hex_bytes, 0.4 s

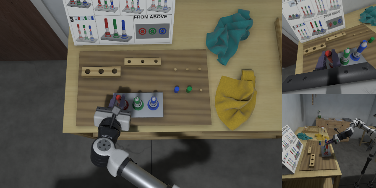R -95 840 180, 13 57 81, 99 -1 -15, 18. Base. Camera 1001, -2 97 23, 100 2 0

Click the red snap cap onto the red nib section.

78980286480E7D280AFF9800800800
